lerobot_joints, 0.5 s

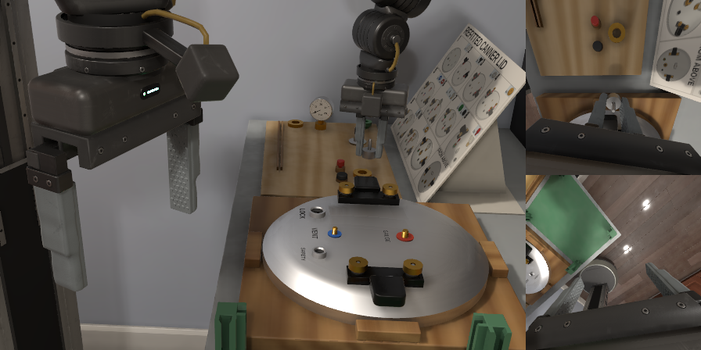R joints 100 44 -113 105 -73 3 150, 502 -329 336, 0 0 -100, 0 -100 0, 110. L joints 54 53 -87 96 -64 -23 51, 418 389 119, 0 0 -100, 97 25 0, 24. Torso joints 944. Base. Camera 777 -625 567, -45 78 -43, 86 50 2
{"right_j1.pos": 100.2, "right_j2.pos": 44.0, "right_j3.pos": -113.3, "right_j4.pos": 105.4, "right_j5.pos": -72.6, "right_j6.pos": 2.9, "right_j7.pos": 150.4, "right_grip.pos": 100, "left_j1.pos": 54.0, "left_j2.pos": 53.4, "left_j3.pos": -87.4, "left_j4.pos": 95.6, "left_j5.pos": -64.4, "left_j6.pos": -23.1, "left_j7.pos": 50.9, "left_grip.pos": 21, "t1.pos": 944.1, "forward.pos": 0.0, "left.pos": 0.0, "turn_left.pos": 0.0}

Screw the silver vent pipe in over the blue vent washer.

{"right_j1.pos": 100.2, "right_j2.pos": 44.0, "right_j3.pos": -113.3, "right_j4.pos": 105.4, "right_j5.pos": -72.5, "right_j6.pos": 2.9, "right_j7.pos": 150.3, "right_grip.pos": 100, "left_j1.pos": 65.5, "left_j2.pos": 35.5, "left_j3.pos": -96.3, "left_j4.pos": 99.2, "left_j5.pos": -72.5, "left_j6.pos": -22.4, "left_j7.pos": 108.9, "left_grip.pos": 13, "t1.pos": 944.5, "forward.pos": 0.1, "left.pos": 0.1, "turn_left.pos": 0.0}
